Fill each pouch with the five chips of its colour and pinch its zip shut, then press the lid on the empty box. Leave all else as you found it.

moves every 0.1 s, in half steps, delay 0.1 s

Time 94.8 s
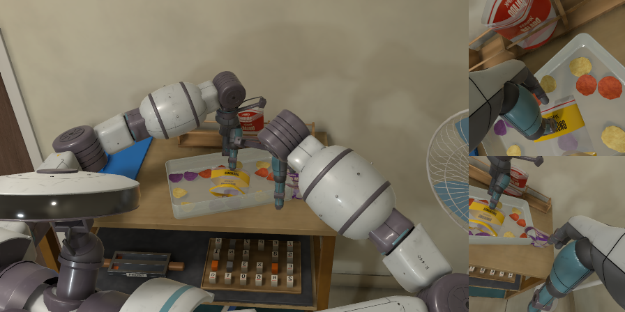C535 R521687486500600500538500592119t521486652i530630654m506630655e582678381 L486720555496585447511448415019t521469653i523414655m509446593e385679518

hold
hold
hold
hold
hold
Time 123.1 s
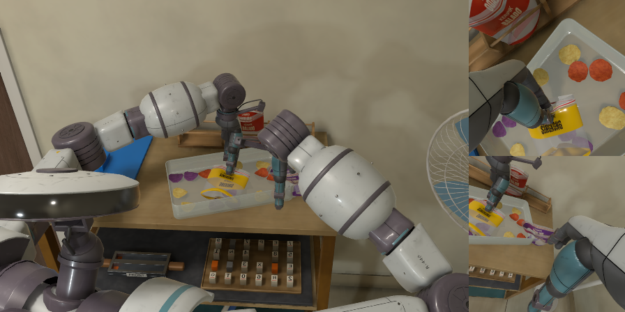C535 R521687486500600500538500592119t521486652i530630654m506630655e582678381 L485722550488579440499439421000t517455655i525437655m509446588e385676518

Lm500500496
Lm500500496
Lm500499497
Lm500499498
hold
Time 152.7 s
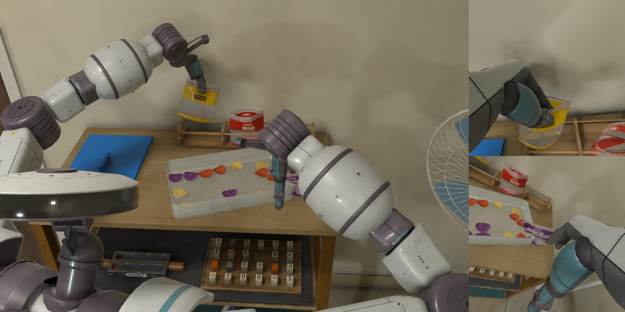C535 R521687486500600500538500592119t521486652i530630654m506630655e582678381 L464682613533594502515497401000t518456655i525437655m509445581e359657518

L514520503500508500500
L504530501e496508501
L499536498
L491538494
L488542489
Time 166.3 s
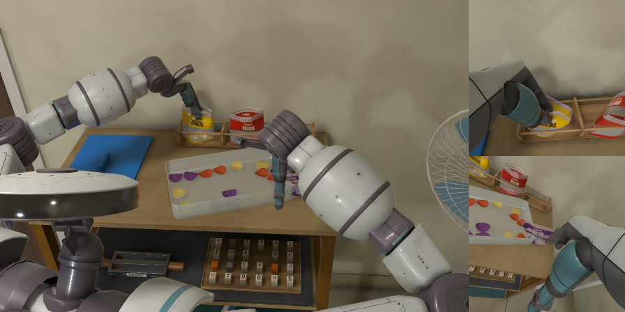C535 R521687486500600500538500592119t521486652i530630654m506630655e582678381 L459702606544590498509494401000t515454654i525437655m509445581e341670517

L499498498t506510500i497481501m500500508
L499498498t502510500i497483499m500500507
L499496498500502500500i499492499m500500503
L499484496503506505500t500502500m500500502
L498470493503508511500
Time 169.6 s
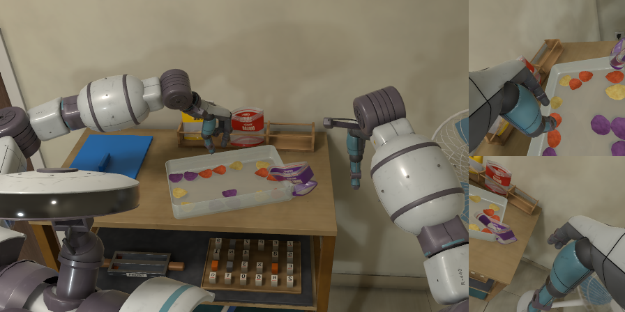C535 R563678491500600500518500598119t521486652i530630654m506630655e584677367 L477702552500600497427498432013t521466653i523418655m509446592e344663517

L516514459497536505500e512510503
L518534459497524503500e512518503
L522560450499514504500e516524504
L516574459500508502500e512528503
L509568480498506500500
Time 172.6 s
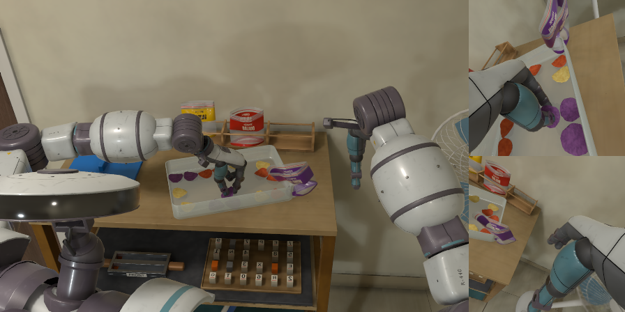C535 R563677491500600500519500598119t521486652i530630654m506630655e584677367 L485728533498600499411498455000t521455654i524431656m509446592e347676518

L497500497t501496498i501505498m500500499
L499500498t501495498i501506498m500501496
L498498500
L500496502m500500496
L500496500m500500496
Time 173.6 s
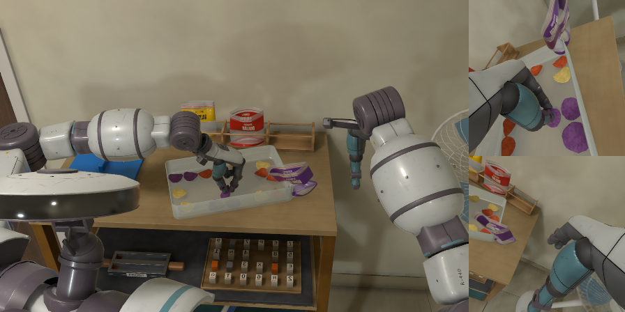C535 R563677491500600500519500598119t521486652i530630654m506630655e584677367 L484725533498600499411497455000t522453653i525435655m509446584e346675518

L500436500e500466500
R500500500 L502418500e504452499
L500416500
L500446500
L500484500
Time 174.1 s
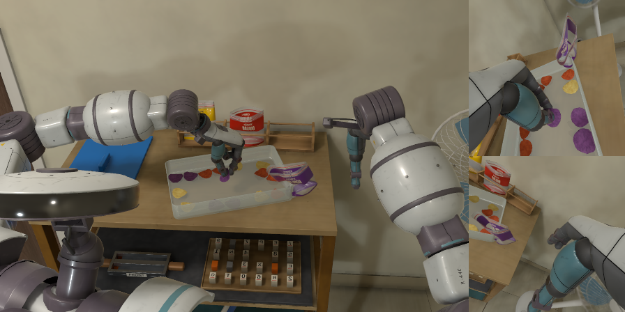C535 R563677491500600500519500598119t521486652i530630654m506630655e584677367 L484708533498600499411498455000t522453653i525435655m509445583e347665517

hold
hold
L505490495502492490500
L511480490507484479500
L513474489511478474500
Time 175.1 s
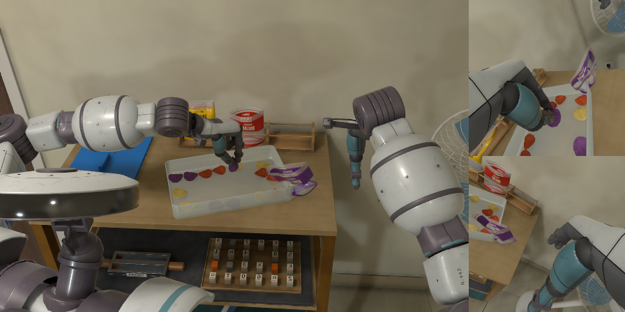C535 R563677491500600500519500598119t521486652i530630654m506630655e584677367 L489697530524596511427525436000t522453653i525435655m509445583e342668517

L516474485511478474500e510518502
L516476485511476474500e517524504
L518476486509476471500
L519476488511476472500
L517478488511476472500
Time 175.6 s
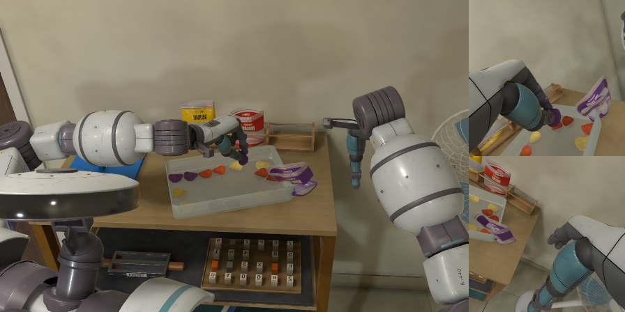C535 R563677491500600500519500598119t521486652i530630654m506630655e584677367 L494689527544586526452547426000t522453653i525435655m509445583e345675517

L517482488511476472500
L518484486511476474500e550530504
L517486488511474474500e557528504
L520486486511474472500e564532501
L527488484511476474500e570532501
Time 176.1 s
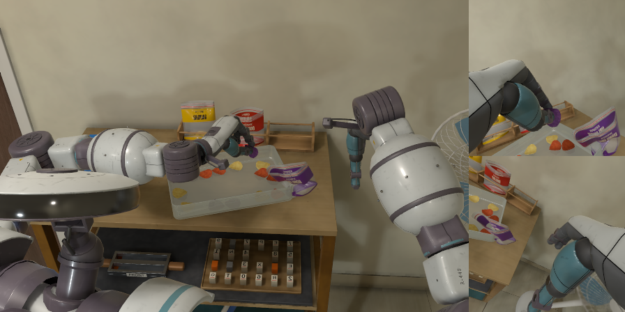C535 R563677491500600500519500598119t521486652i530630654m506630655e584677367 L499683524557569545484563424000t522453653i525435655m509445583e356683518

L546482478509480480500e591516499
L564478472506484485500e608506495
L576482467505488489500e609502492
L578490468504490491500e609504485
L573500470505490489500e601508481
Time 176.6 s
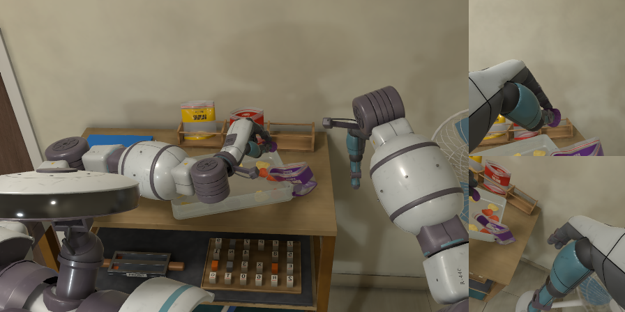C535 R563677491501600500519500598119t521486652i530630654m506630655e584677367 L513677519560555558509568427000t522453653i525435655m509445583e380687518

L563510476504490491500e585514480
L540526487503494495500e549518485
L517536498e514520493
L501542504e497522497
L499540506e492522498
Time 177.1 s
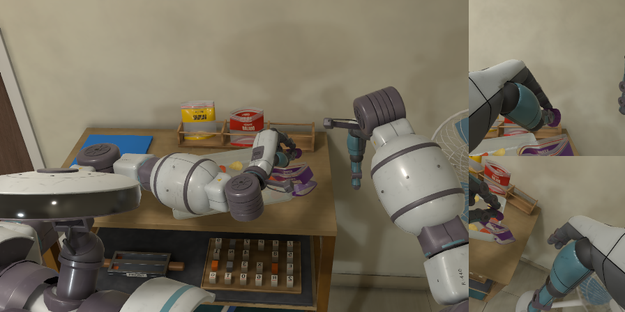C535 R563678491500600500519500598119t521486652i530630654m506630655e584677367 L526681514559549564518569430000t522453653i525435655m509445583e398691514

L501540506e492522498
L501538504e494520499
L500524502e496512499
hold
hold
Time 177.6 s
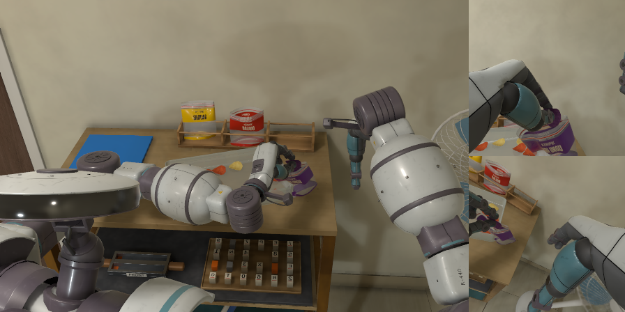C535 R563678491500600500519500598119t521486652i530630654m506630655e584677367 L526691515559549564518569430000t522453653i525435655m509445583e396696513

hold
hold
hold
L501504502
L501508502
hold
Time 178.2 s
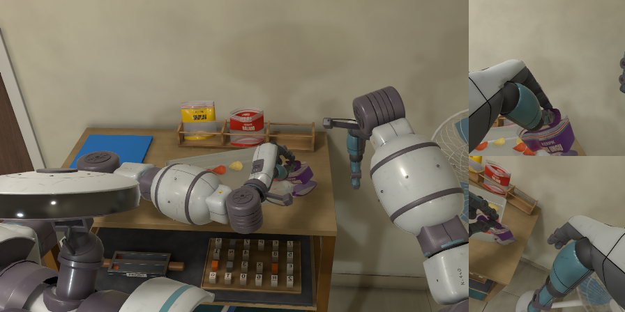C535 R563677491500600500519500598119t521486652i530630654m506630655e584677367 L526691515559549564518569430000t522453653i525435655m509445583e396697513

hold
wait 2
Lt500498500i500501500
Lt499500500i500501500
Lt500501500i500499500
hold
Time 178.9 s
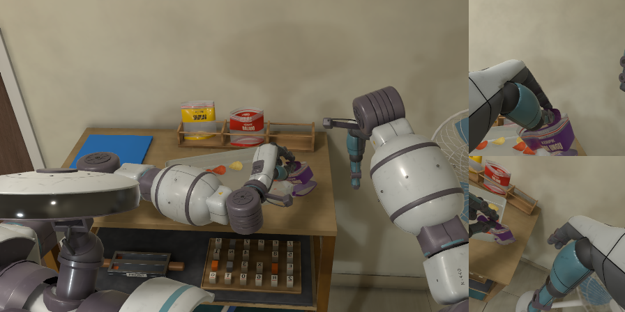C535 R563677491500600500519500598119t521486652i530630654m506630655e584677367 L526692516559549564518569430000t521454653i525434655m509445583e396697513

Lt501501500i500499500
Lt501502500i500498500
Lt500505500i499495500m500500501
Lt500509500i499489500m500501505
Lt499510500i498488500m500500507
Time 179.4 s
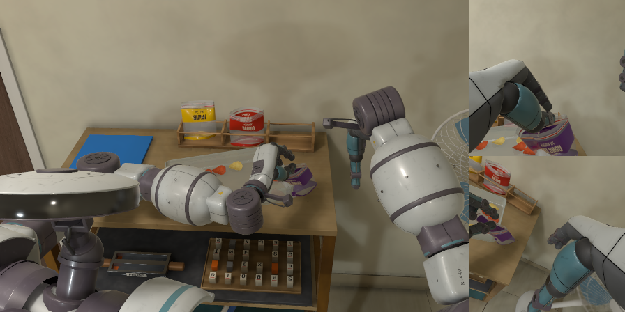C535 R563677491500600500519500598119t521486652i530630654m506630655e584677367 L526692515559549564518569430000t522458653i524430655m509445583e396697513

Lt500506500i499491500m500500506
Li499495500m500501504
Lm500500503
hold
Lm500499502
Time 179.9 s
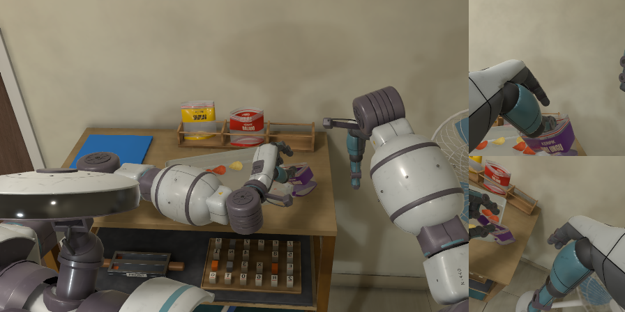C535 R563677491500600500519500598119t521486652i530630654m506630655e584677367 L526692515559549564518569430013t521465653i523419655m509446592e396697513

hold
hold
L500486500
L500458500e503476505
L491444502499504504500e489464510
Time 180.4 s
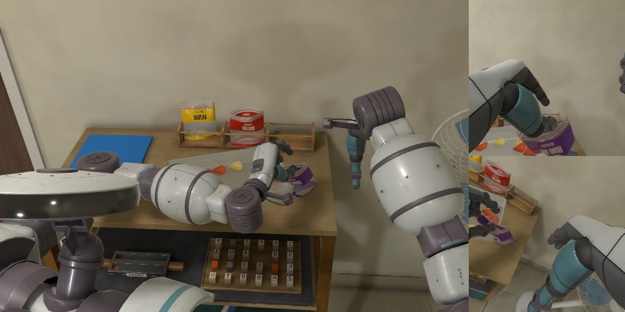C535 R563678491500600500519500598119t521486652i530630654m506630655e584677367 L526690516559549564517569430013t521466653i523419655m509445593e396697513

L474452506497510512500e459462517
L453472509494516517500e427466521
L437486513492522523500e402468521
L435498515491524527500e390470519
L441508514491526527500e399472510
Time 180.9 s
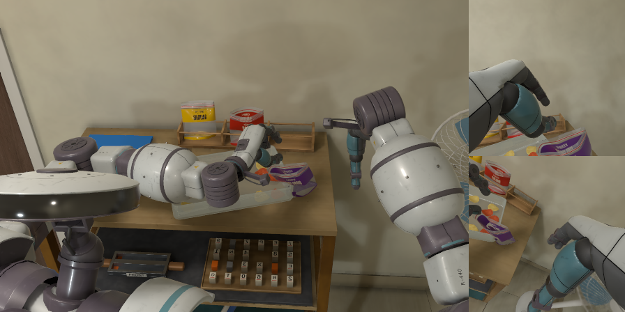C535 R563677491500600500519500598119t521486652i530630654m506630655e584677367 L516681517559560554498568426013t521466653i523419655m509445593e383687517

L456512510491526527500e414472506
L471512507491524527500e431468504
L480510507491524527500e442464502
L482512508491526527500e449466500
L480516507489526526500e451468498
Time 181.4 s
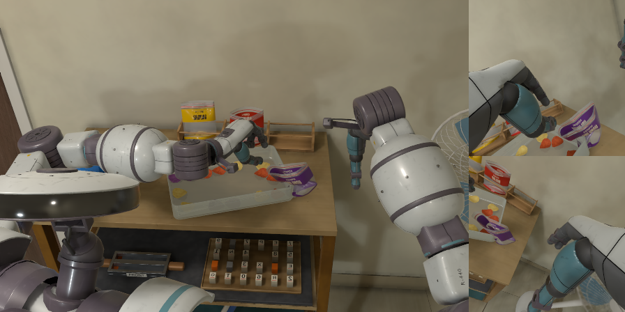C535 R563678491500600500519500598119t521486652i530630654m506630655e584677367 L506685519552578536465558426013t521465653i523419655m509445593e362679519

L475518508489524526500
L473520508491524527500
L475522508491524527500
L477522509489524526500
L477520509489524526500e479466495
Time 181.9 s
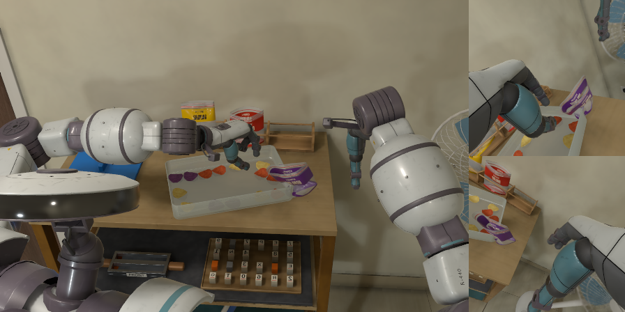C535 R563677491500600500519500598119t521486652i530630654m506630655e584677367 L498692520535592518434538435013t521465653i523419655m509445593e349670518

L478518507491524527500e483466496
L482514506491526527500e497468497
L486516505491526527500e506478499
L490516506491524527500e512480501
L491518504491524527500e520478501
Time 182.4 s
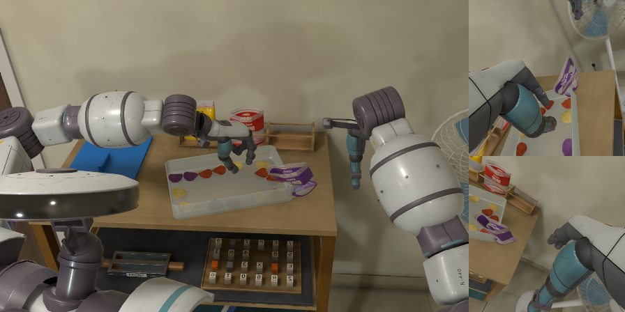C535 R563677491500600500519500598119t521486652i530630654m506630655e584677367 L493696521516599506416517449013t521465653i523419655m509445593e347663517

L489518503491524527500
L485536504492520523500
L476572506494514515500
L476590505496508509500e489538502
L485588503498506508500e498532501
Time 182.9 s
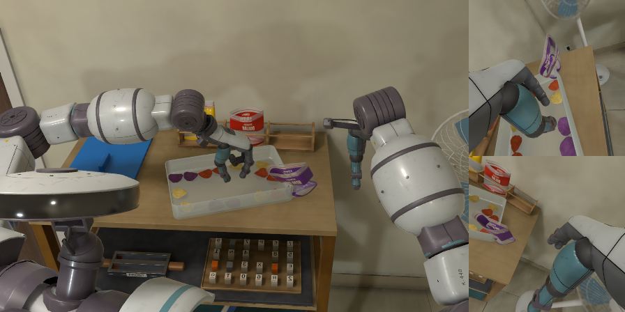C535 R563678491500600500519500598119t521486652i530630654m506630655e584677367 L488709522497600499407497464013t521465653i523419655m509445593e351663518

L496560501499504506500
L502528500500502502500
hold
hold
hold
hold
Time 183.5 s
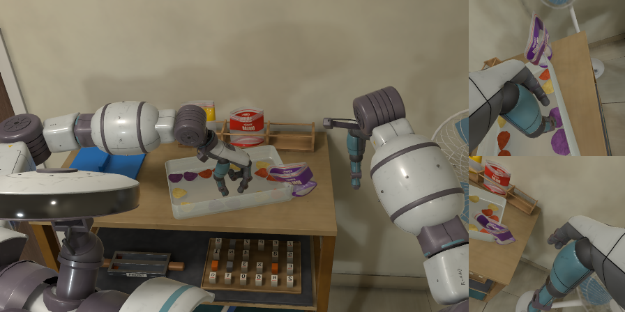C535 R563677491500600500519500598119t521486652i530630654m506630655e584677367 L487719522494600498406493467013t521465653i523419655m509445593e350669518

L507524498
L514546495
L511548497
L504534499
L498518500
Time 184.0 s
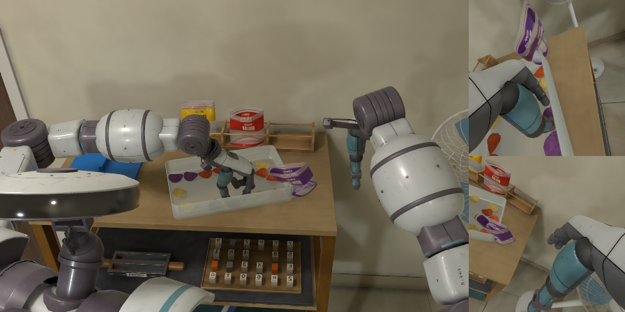C535 R563678491500600500519500598119t521486652i530630654m506630655e584677367 L489727522494600498406493467013t521465653i523419655m509445593e352673518

hold
hold
L500504500
hold
hold
hold
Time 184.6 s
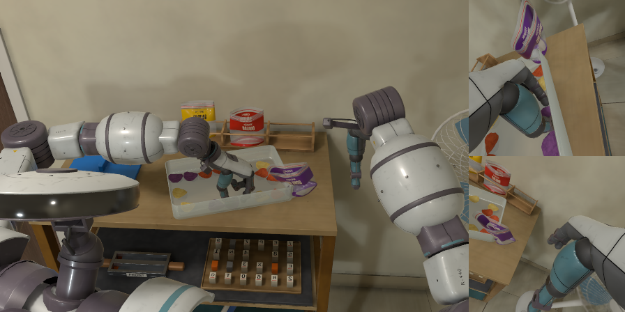C535 R563677491500600500519500598119t521486652i530630654m506630655e584677367 L489728522494600498406494467013t521465653i523419655m509445593e352674518

hold
L496502499501500496500t500499500
L495500497502500492500t500496500i501504500
L493498496t500496500e484496498
L494498499t500496500i501504500
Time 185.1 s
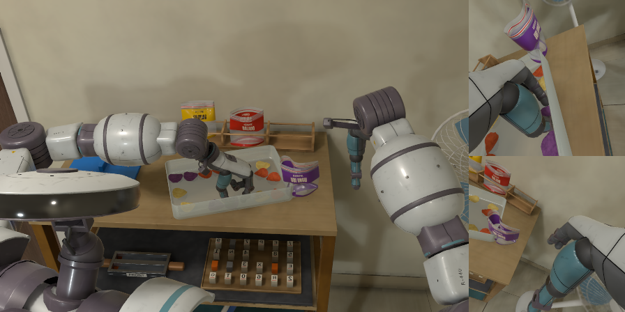C535 R563678491500600500519500598119t521486652i530630654m506630655e584677367 L488728521498600499406497467010t522463653i523421655m509445593e349675518

L496498499t500496500i500504500
L496502499t500496500i500504500
L496500499t500496500i500504500
L494500499t499496500i500504500
L495500497t499496500i500504500
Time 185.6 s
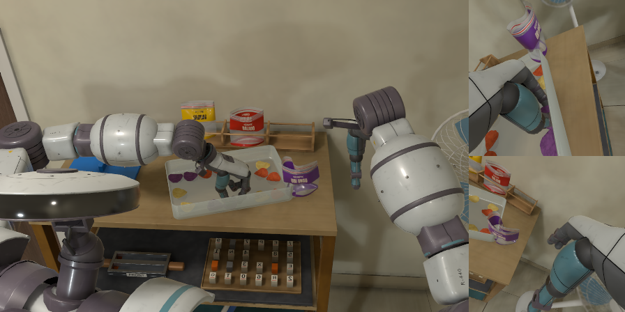C535 R563677491500600500519500598119t521486652i530630654m506630655e584677367 L487728521498600499406497467002t522458653i524426655m509445593e348674518

L497500497t500496500i501504500
L498498500t500496500i500505500
Lt501498499i501503499m500500499
L500496500t501496498i501504498m500501496
L500496500
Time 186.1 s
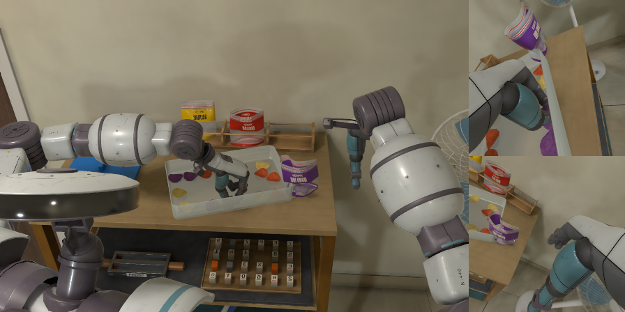C535 R563677491500600500519500598119t521486652i530630654m506630655e584677367 L486728521498600499406497467000t521454653i524431655m509445593e347674518

L500494500t500494499i500505499m500500496
L500492500m500500496
L506484501m500500496
L512474503t501497499m500500496
L510454502t501496499m500500496
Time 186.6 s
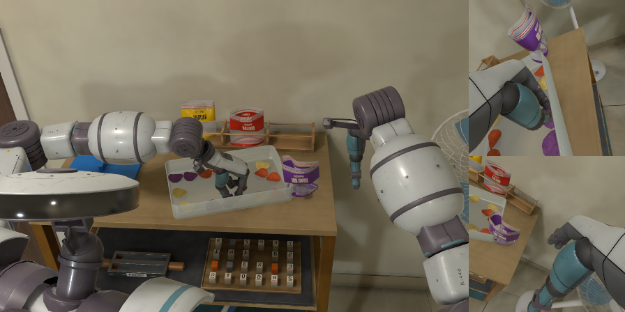C535 R563677491500600500519500598119t521486652i530630654m506630655e584677367 L486725521498600499406497467000t521451653i525433655m509446586e348673518

L506434501m500499497e510466500
L503418503e504454499
L500418502e502458499
L500448500e504476499
L500482500e500492500
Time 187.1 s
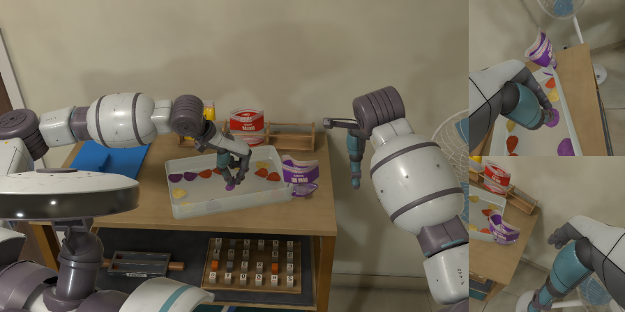C535 R563677491500600500519500598119t521486652i530630654m506630655e584677367 L488708521498600499406498467000t521451653i525433655m509445582e350664518

Re500496500
hold
hold
hold
hold
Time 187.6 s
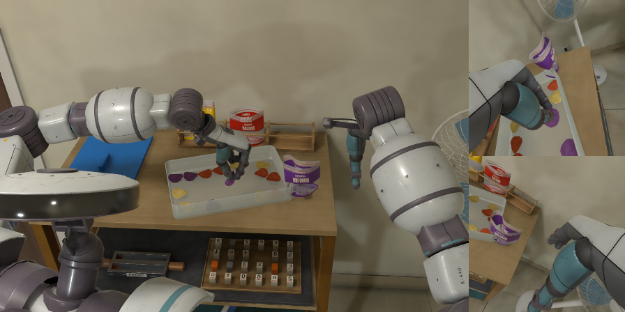C535 R563677491500600500519500598119t521486652i530630654m506630655e584677367 L488705521498600499406497467000t521451653i525433655m509445582e350663518

L506492499502490490500
L515482497502480482500
L517476496503476478500
L517476496504474474500
L519478496504472474500
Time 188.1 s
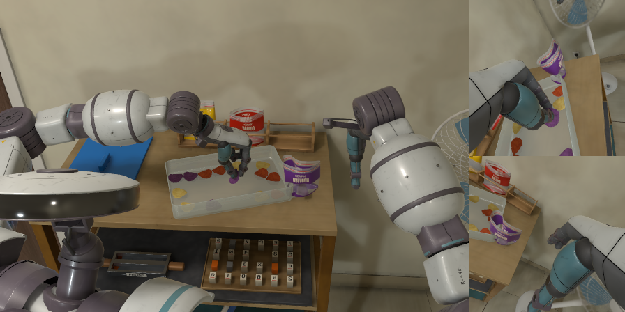C535 R563677491500600500519500598119t521486652i530630654m506630655e584677367 L491702521508600501411508456000t521451653i525433655m509445582e348664518

L519478496502472474500
L519478496502472474500
L519478496504472474500
L520478495504472474500e516516502
L520478495504472474500
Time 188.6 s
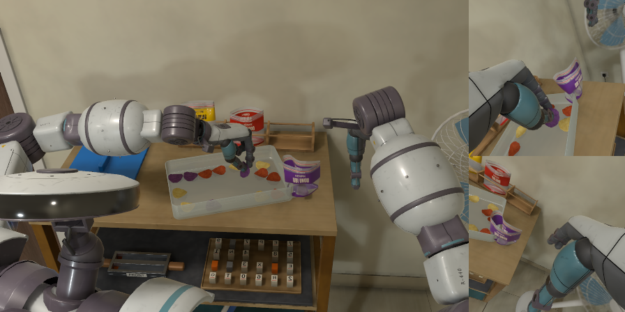C535 R563677491500600500519500598119t521486652i530630654m506630655e584677367 L497696521531595508430529435000t521451653i525433655m509445582e347668518

L520478495504472474500
L519482496504472476500
L519482496504472476500
L520484495504472474500
L520488495504472474500e545526503
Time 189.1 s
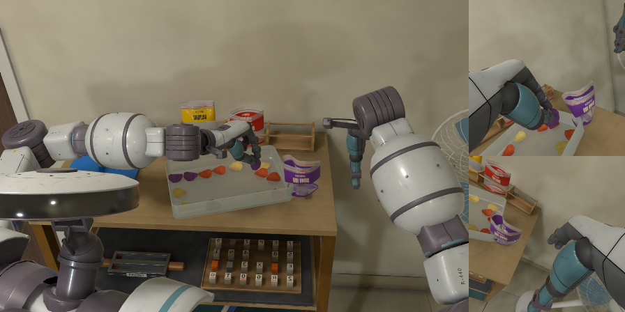C535 R563677491500600500519500598119t521486652i530630654m506630655e584676367 L503689520550584523461545420000t521451653i525433655m509445582e356677519

L522488495504472474500e555522501
L526488494504470476500e564524501
L532488493504472476500e575524498
L553484494504478483500e585514496
L573482495503484488500e601502492
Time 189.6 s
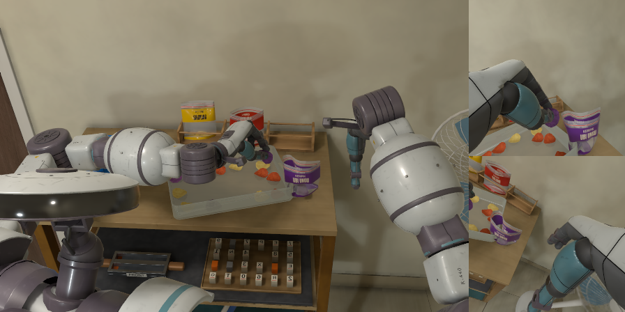C535 R563677491501600500519500598119t521486652i530630654m506630655e584676367 L510684519560571538491553415000t521451653i525433655m509445582e369682519

L583484496502486490500e604498488
L581492495502488490500e596502484
L573504495502490490500e585508482
L560514498502490492500e566514483
L535528500501494494500e538520489
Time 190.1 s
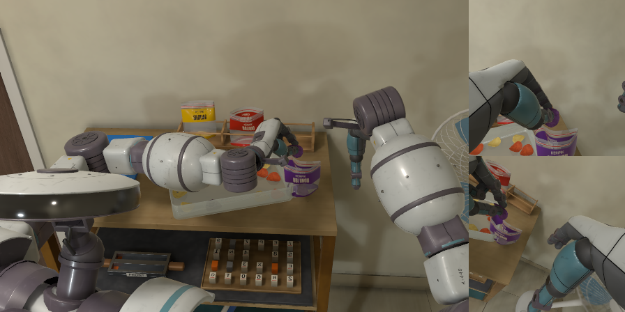C535 R563677491500600500519500598119t521486652i530630654m506630655e584676367 L530681518561564546507554416000t521451653i525433655m509445582e394683516

L514538501e512522495
L501542502e496522499
L499536504
L500524502
hold
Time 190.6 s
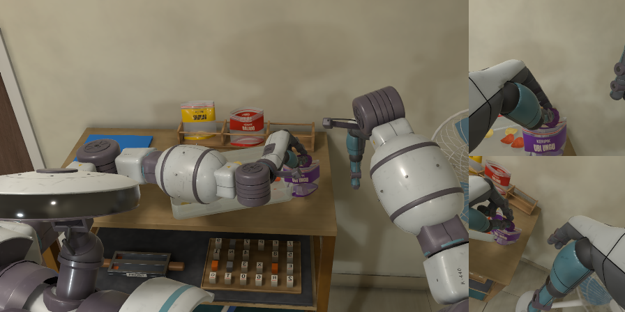C535 R563677491500600500519500598119t521486652i530630654m506630655e584677367 L535690519562562548510554417000t521451653i525433655m509445582e399688514

hold
hold
hold
hold
hold
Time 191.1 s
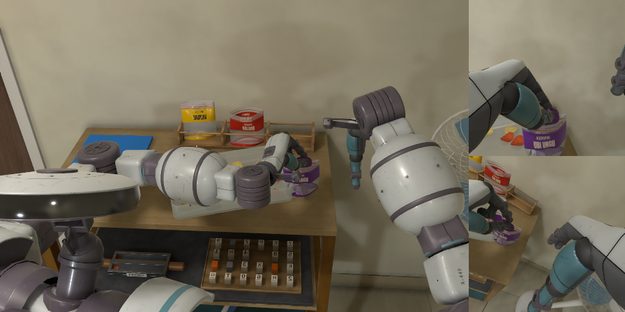C535 R563677491500600500519500598119t521486652i530630654m506630655e584677367 L535691519562562548510554417000t521451653i525433655m509445582e399689514

hold
hold
hold
hold
hold
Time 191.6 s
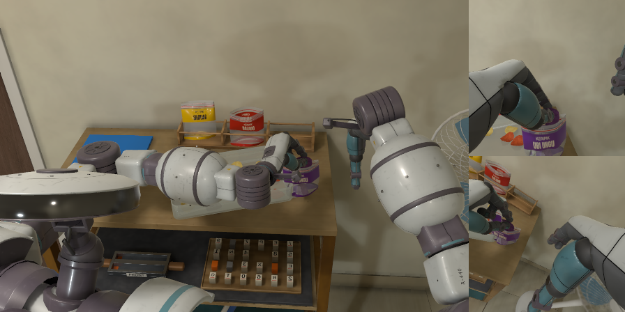C535 R563677491500600500519500598119t521486652i530630654m506630655e584677367 L535691519562562548510554417000t521451653i525433655m509445582e399689514

hold
hold
Lt502496499
hold
hold
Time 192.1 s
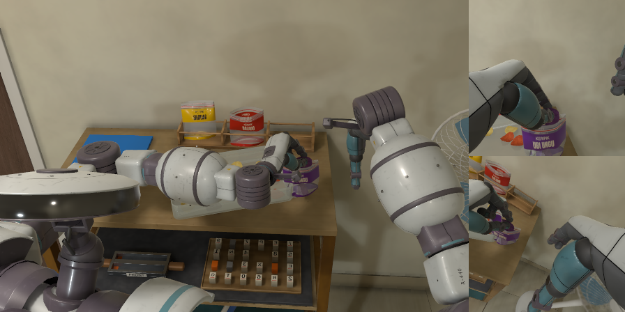C535 R563677491500600500519500598119t521486652i530630654m506630655e584677367 L535691519562562548510554417000t521451653i525433655m509445582e399689514

hold
Lt501497499i500502499
Lt500499500i500501500
Lt500501500i500499500
hold
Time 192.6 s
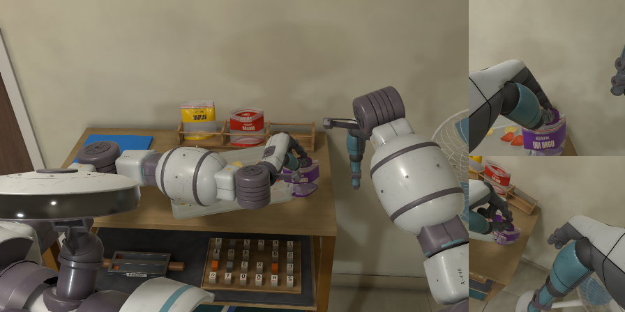C535 R563677491500600500519500598119t521486652i530630654m506630655e584677367 L535691519562562548510554417000t521452653i525432655m509445582e399689514

Lt500501500i500499500
Lt501501500i500499500
Lt500504500i499496500
Lt500508500i499492500m500501504
Lt500511500i499489500m500500503
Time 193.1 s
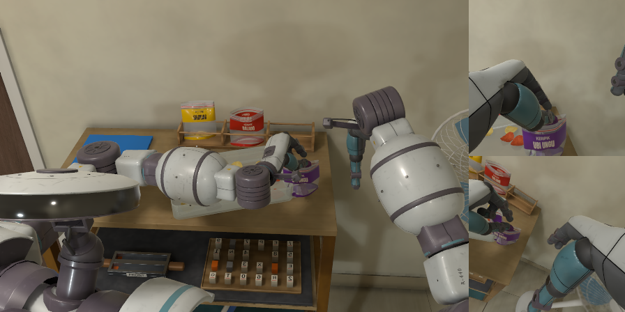C535 R563677491500600500519500598119t521486652i530630654m506630655e584677367 L535691519562562548510554417000t522455653i524429655m509445582e399689514

Li499491500m500503505
Lt500505500m500502505
hold
Lm500500503
Lm500499502
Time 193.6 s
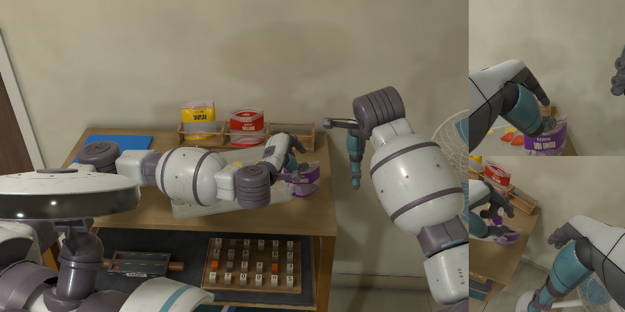C535 R563677491500600500519500598119t521486652i530630654m506630655e584677367 L535691519562562548510554417011t522465653i523419655m509448590e399689514

hold
Lm500499502
L498492501m499499502
L491470504501502502500
L484456508501508504500e475468510
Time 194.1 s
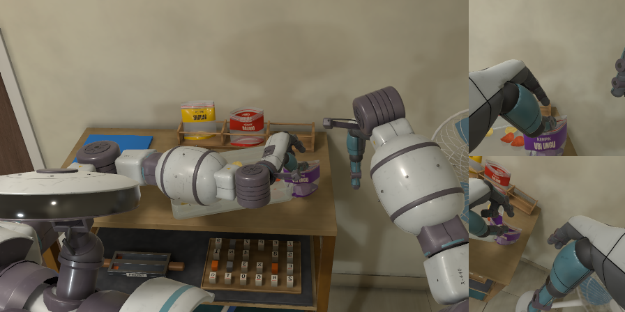C535 R563678491500600500519500598119t521486652i530630654m506630655e584677367 L535690519562562548510554417012t522465653i523419655m508446592e398689514

L477468511502518509500e449466516
L470484515504526515500e425470519
L457494523506530518500e405476518
L446496526504532517500e389476516
L437502530504532517500e380476512
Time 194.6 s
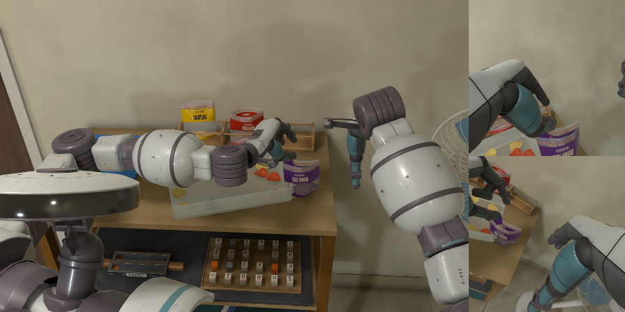C535 R563677491500600500519500598119t521486652i530630654m506630655e584676367 L525684523562569537484558420012t522465653i523419655m508446593e378680519

L440506529504534517500e386476505
L457506523504534517500e407472500
L471506518504532517500e431468498
L469508517504532517500e429464495
L458512521504532517500
